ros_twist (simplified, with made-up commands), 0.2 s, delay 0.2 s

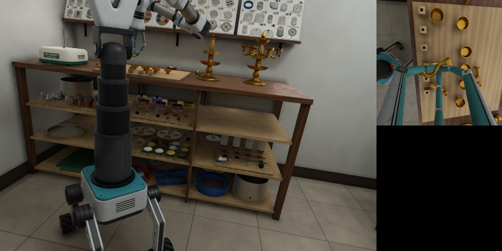R 439 -288 918, 19 0 -98, 23 -97 5, 6, tips 0 -18 198, 3 2 199, -5 2 199. Base. Camera -947 326 1016, 75 -58 -33, -58 -81 10

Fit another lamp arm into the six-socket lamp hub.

twist: {linear: {x: -0.046, y: -0.012, z: -0.004}, angular: {x: 0.32, y: -0.21, z: -0.17}}
gripper: {position: 0.009}
thumb: {thumb_x: 0.000, thumb_y: 0.000, thumb_z: 0.000}
index: {index_x: 0.000, index_y: 0.000, index_z: 0.000}
middle: {middle_x: 0.000, middle_y: 0.000, middle_z: 0.000}
cmd_vel: {linear: {x: 0.000, y: 0.000}, angular: {z: 0.00}}
